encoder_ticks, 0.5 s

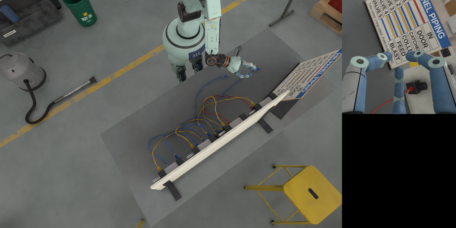R joints 15 26 133 -69 -64 89, 496 76 1060, 64 68 -35, 77 -57 30, 29, tips 0 -23 147, 19 11 146, -19 11 147. Torso joints 314. Base. Camera 835 -601 2083, -35 14 -93, 55 83 -8
2223,2338,3560,1265,1324,3055,29,0,-23,147,19,11,146,-19,11,147,314,0,0,2048

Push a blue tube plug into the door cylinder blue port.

2161,2399,3493,1081,1364,3029,28,0,-22,147,19,11,146,-19,11,147,314,0,0,2048
